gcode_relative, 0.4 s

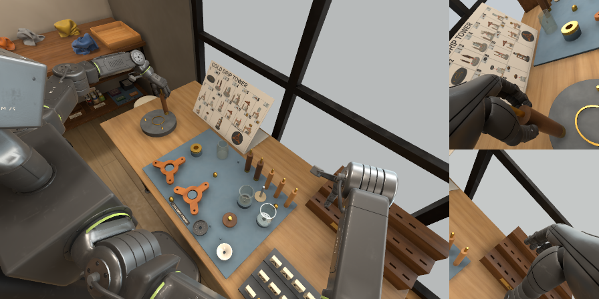R 519 -442 335, 0 0 -100, 100 0 0, 81, tips 13 -10 103, 18 89 104, 3 90 105, -11 90 102, -24 88 86. L 590 420 147, -1 1 -100, -52 85 1, 23, tips 12 -22 104, 20 -57 105, 6 -57 105, -8 -36 47, -18 -35 43. Base. Camera 126 -377 820, 48 39 -78, 65 -76 3

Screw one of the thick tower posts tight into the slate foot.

T1 G91 G1 X-0.1 Y0.3 Z0.2
T2 G91 G1 X-1.1 Y0.0 Z-0.7 A0.6 B-0.1 C37.2 S28.8
T2 M100 (thumb) -0.1 3.1 0.1
T2 M100 (index) 0.1 -3.3 0.1
T2 M100 (middle) 0.0 -3.0 0.1
T2 M100 (ring) 0.4 0.4 1.4
T2 M100 (little) -0.5 0.2 1.2
